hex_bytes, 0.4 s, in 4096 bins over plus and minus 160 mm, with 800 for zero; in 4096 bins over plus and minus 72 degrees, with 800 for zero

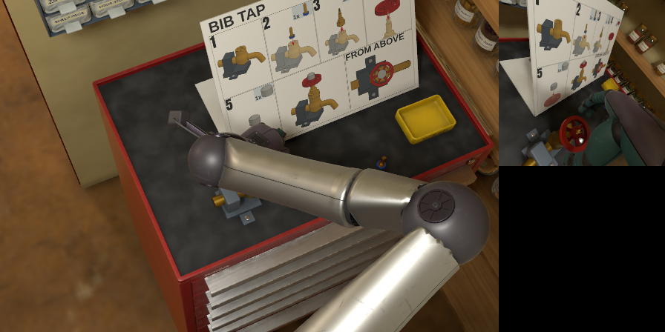R 49 1157 558, 0 100 0, 66 0 75, 68, tips 15 5 124, 23 88 125, 6 88 125, -10 41 66, -21 39 59. Base. Camera 1300, 3 90 43, 100 -4 0

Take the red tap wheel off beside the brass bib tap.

8008038148027FE7F77918018578008007AA8008007AA800800800800800800800800800800
